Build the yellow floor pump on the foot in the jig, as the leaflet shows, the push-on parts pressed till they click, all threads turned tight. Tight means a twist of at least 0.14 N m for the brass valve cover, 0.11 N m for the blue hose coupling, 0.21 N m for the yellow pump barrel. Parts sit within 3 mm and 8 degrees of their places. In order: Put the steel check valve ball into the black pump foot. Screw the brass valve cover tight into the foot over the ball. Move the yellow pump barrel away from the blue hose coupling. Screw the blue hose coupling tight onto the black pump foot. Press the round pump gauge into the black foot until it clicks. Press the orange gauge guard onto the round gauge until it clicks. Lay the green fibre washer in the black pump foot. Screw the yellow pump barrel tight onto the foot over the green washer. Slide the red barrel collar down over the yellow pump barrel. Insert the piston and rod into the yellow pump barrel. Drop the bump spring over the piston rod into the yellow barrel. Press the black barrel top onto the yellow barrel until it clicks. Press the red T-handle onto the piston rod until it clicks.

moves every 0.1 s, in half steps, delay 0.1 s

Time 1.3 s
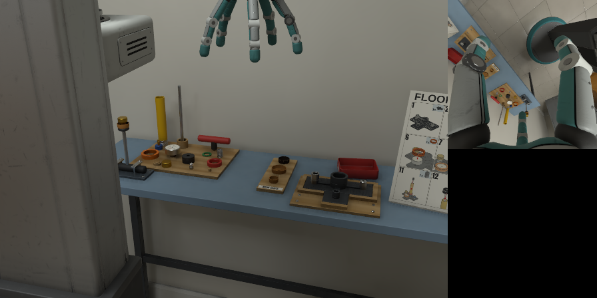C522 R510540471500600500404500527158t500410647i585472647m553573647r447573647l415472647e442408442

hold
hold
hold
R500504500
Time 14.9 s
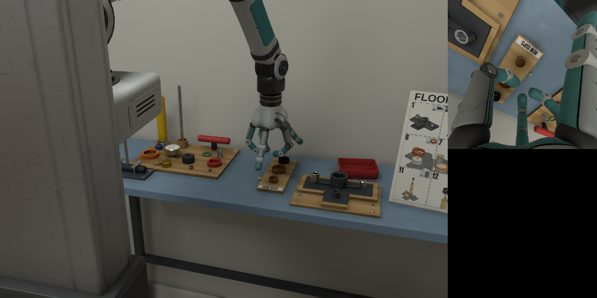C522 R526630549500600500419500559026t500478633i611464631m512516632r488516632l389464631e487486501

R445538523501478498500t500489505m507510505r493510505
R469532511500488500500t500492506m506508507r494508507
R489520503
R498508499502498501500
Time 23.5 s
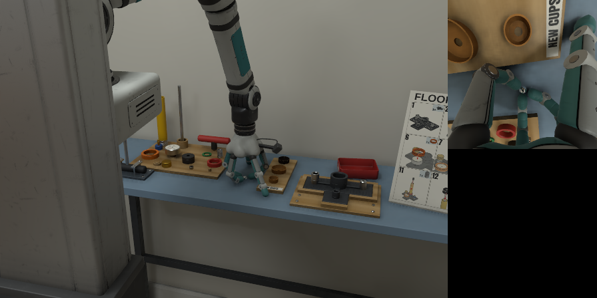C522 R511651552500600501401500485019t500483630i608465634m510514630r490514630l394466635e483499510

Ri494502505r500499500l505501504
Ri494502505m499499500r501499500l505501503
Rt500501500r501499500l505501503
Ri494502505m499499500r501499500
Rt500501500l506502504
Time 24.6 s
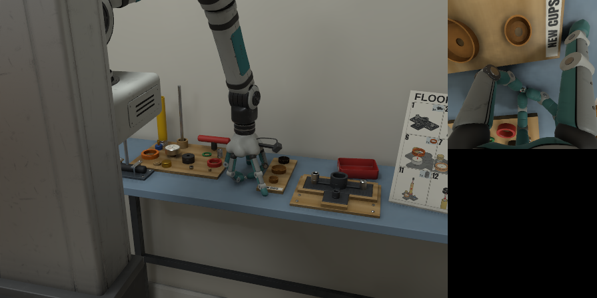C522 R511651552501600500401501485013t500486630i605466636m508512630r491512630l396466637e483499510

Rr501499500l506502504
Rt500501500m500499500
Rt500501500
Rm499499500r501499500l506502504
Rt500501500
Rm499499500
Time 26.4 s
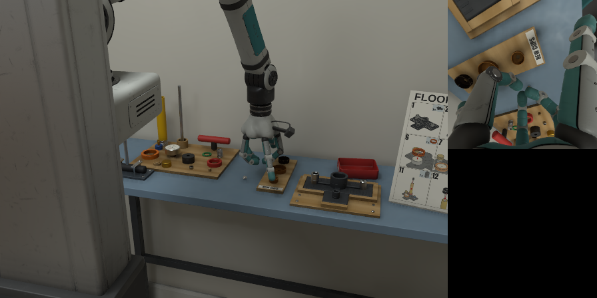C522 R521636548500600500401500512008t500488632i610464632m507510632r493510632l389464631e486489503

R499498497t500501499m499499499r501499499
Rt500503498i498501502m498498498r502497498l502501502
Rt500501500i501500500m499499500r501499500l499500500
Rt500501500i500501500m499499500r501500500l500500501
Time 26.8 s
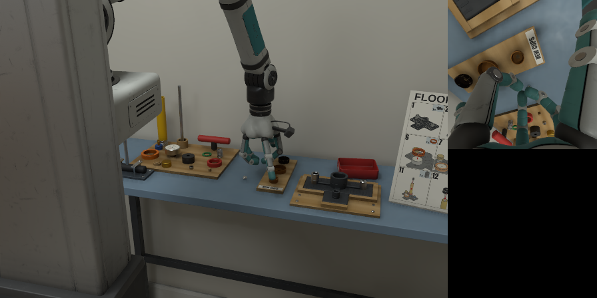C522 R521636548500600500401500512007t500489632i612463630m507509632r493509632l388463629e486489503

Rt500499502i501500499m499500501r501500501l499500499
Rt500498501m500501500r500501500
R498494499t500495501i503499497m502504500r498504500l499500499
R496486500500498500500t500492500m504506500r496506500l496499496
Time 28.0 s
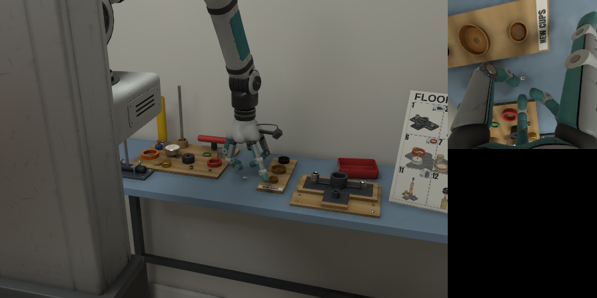C522 R510641552500600500401500486026t500479633i611464631m512517633r488517632l388464630e481491508

Rl499499499
R499498497
hold
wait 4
R499506497
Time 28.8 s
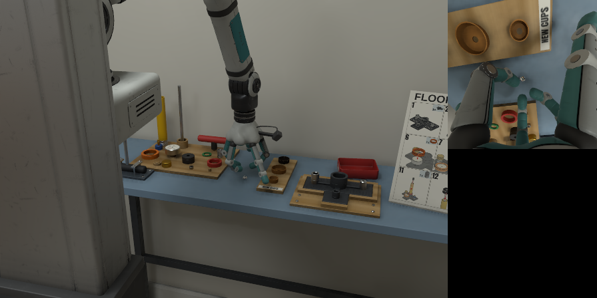C522 R510642552500600500401500486026t500479633i611464631m512517633r488517632l387463629e481492508

R499518497
R499532497
R500538500
R498534499
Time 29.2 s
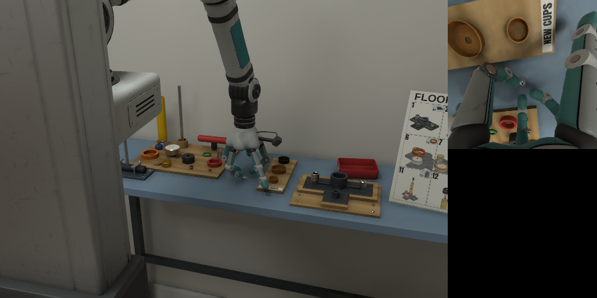C522 R510647552500600500401500486026t500479633i611464631m512517633r488517632l387463629e482495509

R499522497
R501510498
hold
hold
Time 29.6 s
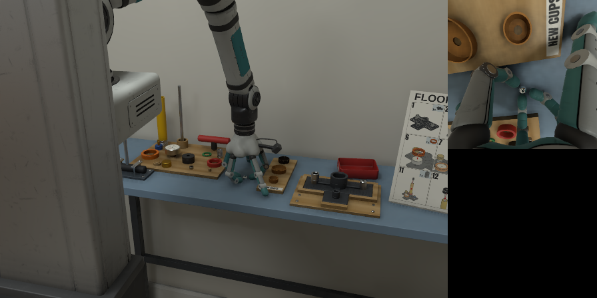C522 R510651552500600500401500486025t500480632i611464631m512517632r488517632l387463629e483500510

Rt500503500i501499498m498498500r502498500
R499500497t500506500m496495500r504495500
Rt500504501m497497501r506493501
Rt500504501m498496501r502497501
Rt500504500m497496500r502496500
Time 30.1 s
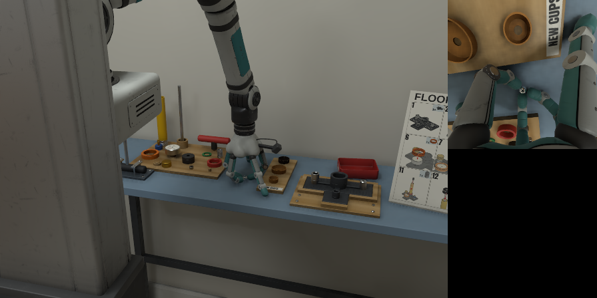C522 R510651552500600500401500486015t500484632i609464633m509513632r491512632l387463629e483500510

R499500497t500501500m500499500r500499500
Rt500502498i502499498m499498498r502497498l502501502
Rt500502498i499501501m499498498l505502505
Rt500503498i497501503m498498498l507503506
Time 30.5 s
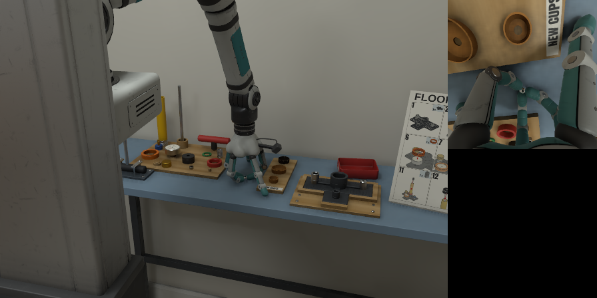C522 R510651552500600500401500486011t500487632i609464633m508511632r493510632l387463629e482500510

Ri496502504r502498499l507502506
Ri495502504l506502505
Rl506502505
R498500499502500501500
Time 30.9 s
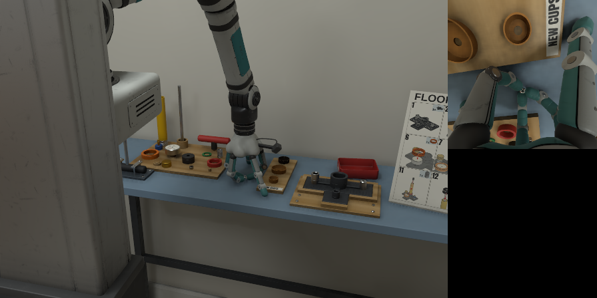C522 R510651552500600500401500486009t500487632i607465635m508511632r493509632l392465634e482499510

hold
R499502497
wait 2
R499506497
R499508497
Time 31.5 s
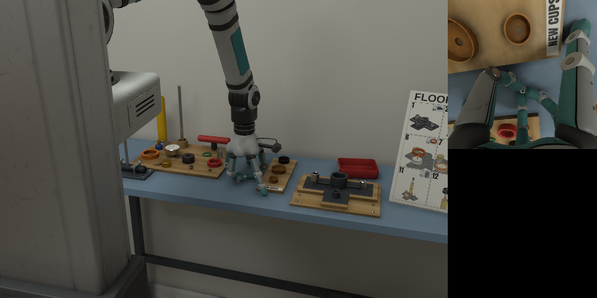C522 R510651552501600500401501486009t500487632i606466636m508511632r493509632l394466635e482499510

hold
R497508496
hold
hold
R499502497
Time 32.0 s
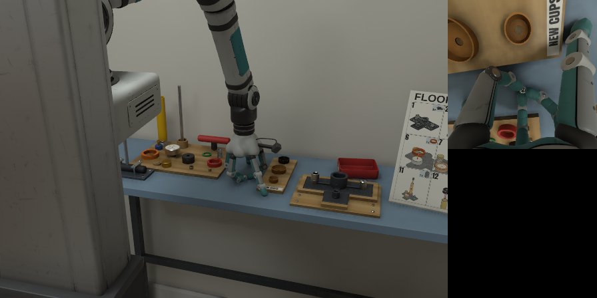C522 R510651552501600500401501486009t500487632i606466635m508511632r493509632l394466635e482499510

R499496497
R499492497
R497488496
R499486497
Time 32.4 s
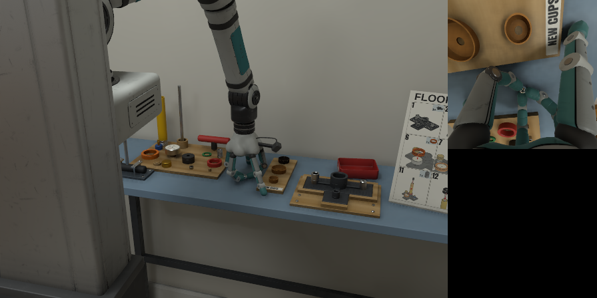C522 R510650552500600500401501486009t500487632i603467638m508511632r493509632l396466637e482499510

R501484498t500501499m499499499r502498498
Rt500501500m500499500l500500499
Ri504499497l499499499
hold
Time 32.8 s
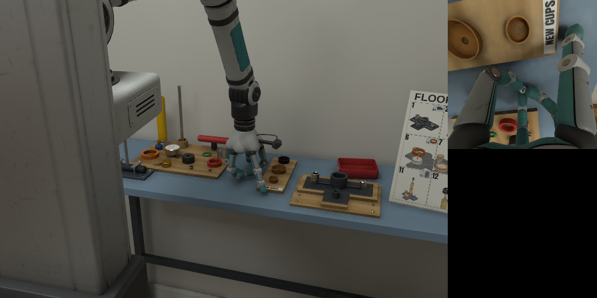C522 R510648552500600500401500486010t500487632i600468640m508511632r493509632l398467638e482497509

Rt500502499l502500501
Rm498499499l501500501
hold
hold
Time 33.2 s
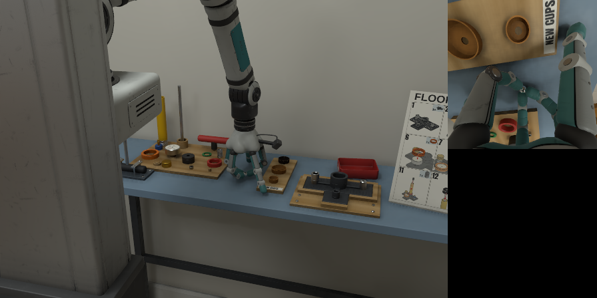C522 R510648552500600500401500486010t500487633i602467638m508511632r494509632l397466638e482497509

Ri503499497l498500498
hold
hold
hold
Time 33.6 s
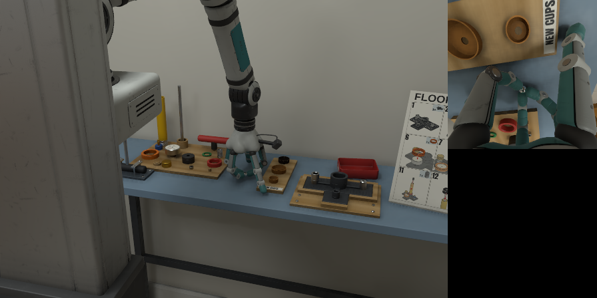C522 R510648552500600500401500486010t500487633i601467639m508511632r494509632l399467639e482497509

hold
R501486498
R504474497500502500500
R522462491500512500500
R547456484500528500500
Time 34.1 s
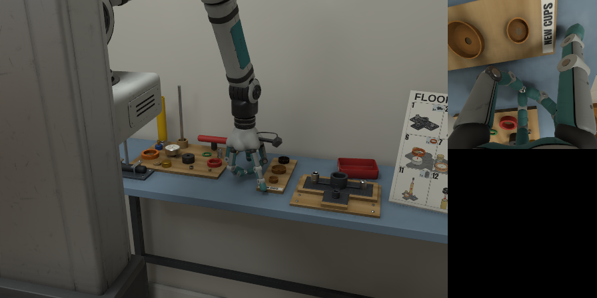C522 R511645552500600500401500487010t500487633i601468639m508511632r494509632l399468640e482495509

R576460474500548500500
R598466467500566500500
R609472464500578500500
R609474464500584500500t500503498i504498497
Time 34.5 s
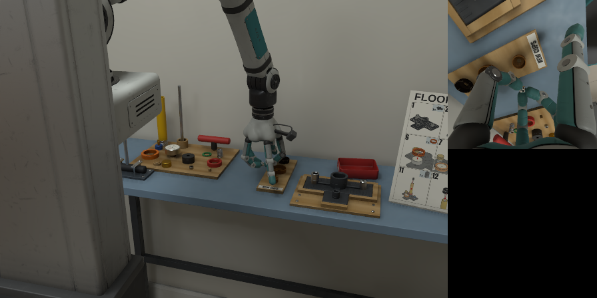C522 R526637547500600500402500520010t500487633i601468639m508511632r494509632l399468640e488491502

R607478463500580500500i503499497m499498499l497499497
R603482466498570499500i502499498l497499498
R584494472498550499500m498498499l498499498
R563508479500532500500i495502503
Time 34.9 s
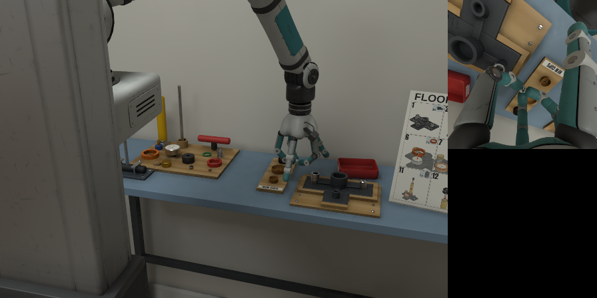C522 R549633539500600500429500571009t500487632i602467638m508510632r494509632l400468640e498494494

R534518486501516498500i494502504
R514520494r501498499l503501502
R504510497i496501502l504501503
hold
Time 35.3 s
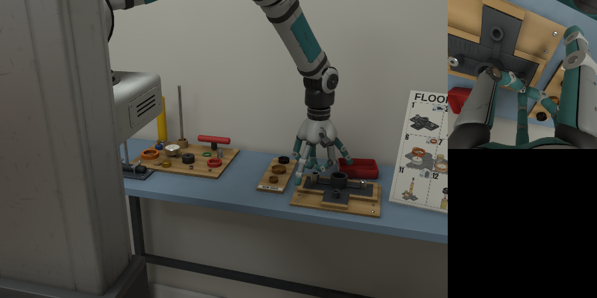C522 R558636536500600500441500581009t500487632i598468641m508510633r493509632l399467638e502500492

Ri499500500l501500501
hold
Rl498500498
Ri501500500l497499497
Rl498499498
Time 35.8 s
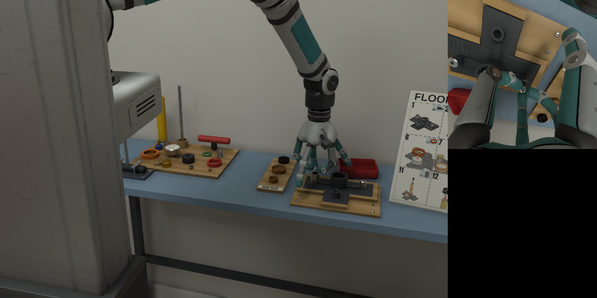C522 R558637536500600500441500580009t500487632i596469641m508510633r493509632l401468641e503500492

Rl503501501
R498498499
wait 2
R499502502
R501506503
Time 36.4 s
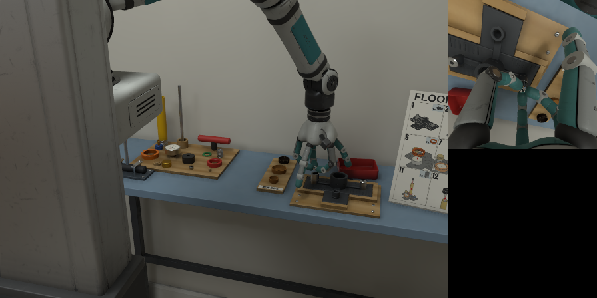C522 R558637536500600500441500580009t500487632i597469641m508510633r493509632l404469641e503500492

R501508503
R500506500
R498504499
hold
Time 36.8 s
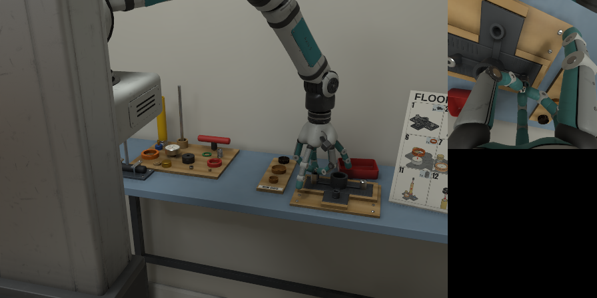C522 R559639537500600500441500580009t500487632i597469642m508510633r493509632l404469641e503502492

hold
hold
R498498499500502500500t500501499m499499499r501499499
Rt500500501m500499500r500499500
R499498497500502500500t500499500m500501500r500501500
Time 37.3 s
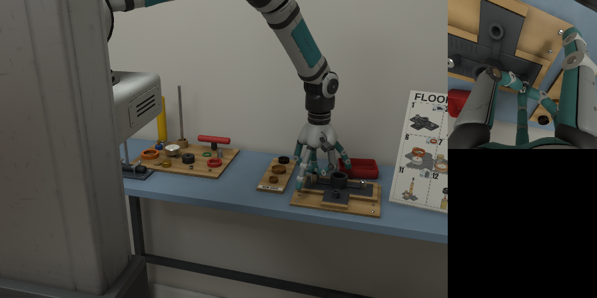C522 R559639537500600500441500581009t500487632i597469642m508510633r493509632l404469641e503503493

R499494497m501501500r499501500
R498484499500500500500t500499500m501501500r499501500
R498470499500498500500t500498500m501501500r499501500
R498464499t500495500i501500499m503504500r497504500l499500499
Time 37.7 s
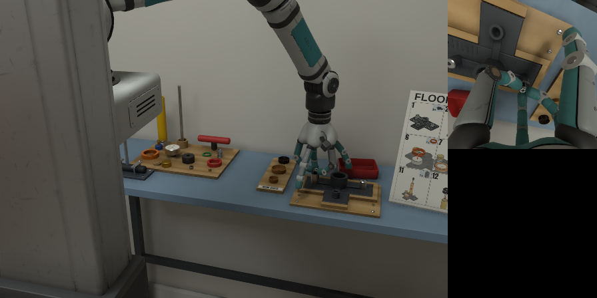C522 R559638537500600500442500581012t500486633i597469642m509512633r492510633l404469641e503502492

R498464499t500494500i508497494m503505500r496506500l492497495
R498478499i512496492l488496492
R498490499i511496492l489496492
Ri508497493l492497494
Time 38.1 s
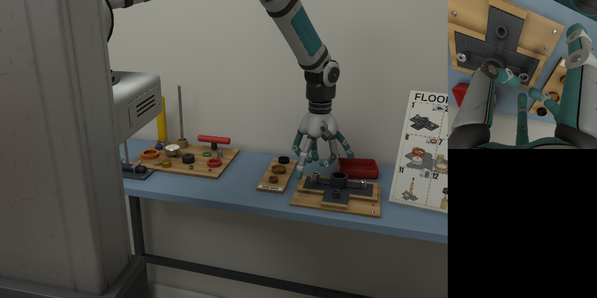C522 R559631537500600500441500581023t500480633i603466637m512516633r489515633l397466637e502497492

Ri504499496l495498496
Rr499501500
Rt500492506i501500499m505507506r495507506l502501502
Rt500471515i492502505m517524515r483524515l511504508
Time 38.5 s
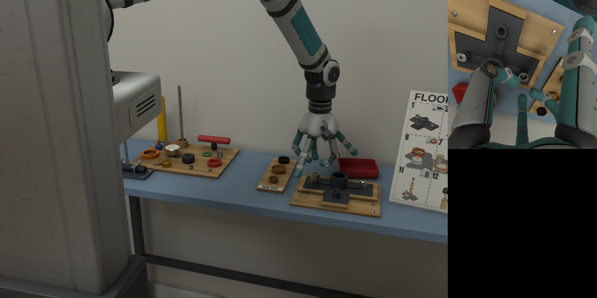C522 R559631537500600500441500581026t500479633i608465634m512517633r488517633l389463630e502497492

Rt500449515i483505510m531542515r470542515l520507513
Rt500445506i482506510m531543507r469543508l522507513
Rt500460499i487505506m525534499r475534499
Ri494502502l508503504
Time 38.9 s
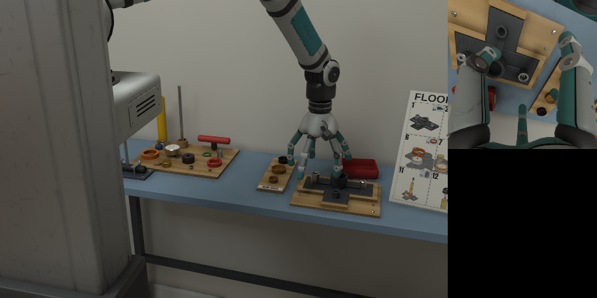C522 R559631537500600500441500581135t500422649i589471645m544560650r456560650l409470644e502497492

Rt500493498
hold
R496496498t500502499i498501500m499499499r501499499l503501500
R494488499t500506500i495502500m497496500r503496500l506502501
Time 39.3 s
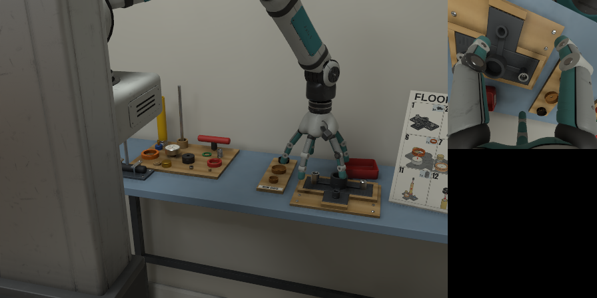C522 R559631537500600500441500581158t500410647i585472647m553573647r447573647l414472646e502497492

R483480502t500509500i492502500m495493499r505494499l508503500
R460474513500498500500t500510500i491503500m494492500r505493500l509503500
R433474521t500509500i491503500m494492500r506492500l510503500
R406482530500498500500t500507500i490503500m494492500r506492500l510503500
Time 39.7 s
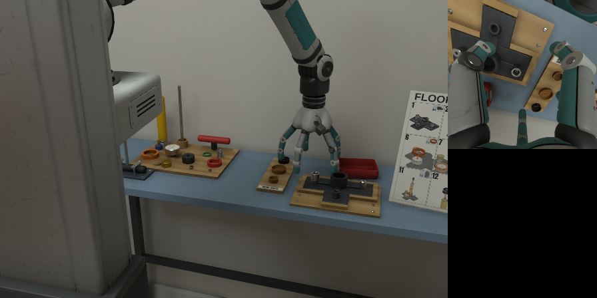C522 R553628539500600500440500580142t500422647i575475647m547564647r453565647l425476647e499493492

R388490534500496500500t500505500i490503500m494492500r506491500l510503500
R380496537500494500500t500505500i489503500m494491500r506491500l510503500
R380500537500494500500t500506500i489504500m494491500r507491500l511503500
R381502538500494500500t500507500i489504500m493491500r507491500l511503500
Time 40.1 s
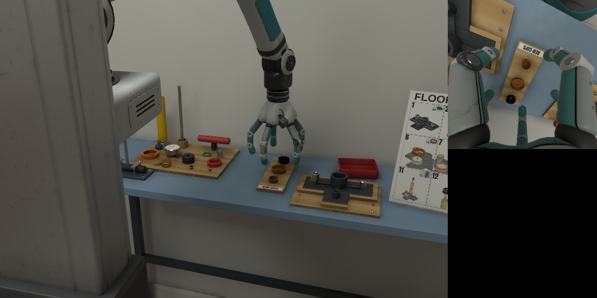C522 R529626547501600500438501578120t500429647i563479647m539554647r461554647l437480647e489484498

R382502536501494503500t500508500i489504500m493491500r507491500l511504500
R382502536501494503500t500508500i489503500m493491500r507491500l511504500
R381502538500494500500t500508500i489503500m493491500r507490500l511504500
R381502538500494500500t500508500i489503500m493491500r507490500l511504500
